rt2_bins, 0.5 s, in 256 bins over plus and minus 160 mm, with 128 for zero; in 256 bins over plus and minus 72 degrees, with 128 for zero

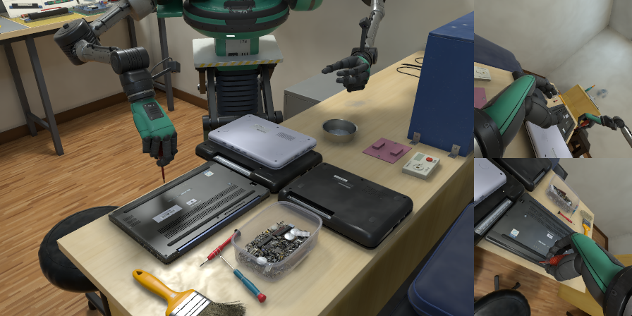R 530 -232 94, -11 -15 -98, 81 56 -17, 9, tips 16 33 124, 24 59 125, 6 56 125, -10 43 56, -22 42 51. L 363 211 207, 37 -93 -2, -93 -36 -3, 42, tips 15 -18 124, 23 -75 126, 6 -75 125, -10 -40 66, -21 -39 60. Base. Camera 1373 -137 584, -85 8 -51, 11 99 -2

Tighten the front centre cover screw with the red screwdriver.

0 127 130 128 128 128 233 253 128 128 128 128 128 128 128 128 128 128 128 128 128 128 128 128 128 128 128 128 128 143 128 128 128 128 128 128 128 128 128 128 128 128 128 128 128 128 128 128
